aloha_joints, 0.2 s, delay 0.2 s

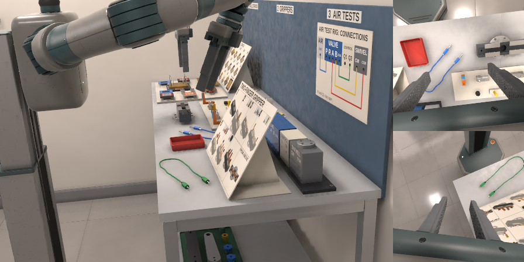R joints 110 57 -98 101 -60 111 -99, 487 -366 1209, -38 3 -92, 51 84 -19, 50. L joints 84 61 -67 118 -84 107 -123, 509 351 1146, 0 0 -100, 0 100 0, 128. Torso joints 803. Base. Camera 312 -1476 1450, 12 94 -31, 99 -15 -6
[1.459, 1.073, -1.164, 2.061, -1.472, 1.867, -2.151, 1.00, 1.926, 0.994, -1.718, 1.756, -1.044, 1.937, -1.722, 0.39, 0.803, 0.000, 0.000, 0.000]

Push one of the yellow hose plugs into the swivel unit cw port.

[1.459, 1.074, -1.164, 2.061, -1.471, 1.866, -2.151, 1.00, 1.876, 0.724, -1.841, 1.280, -0.778, 1.891, -1.507, 0.39, 0.803, 0.000, 0.000, 0.000]
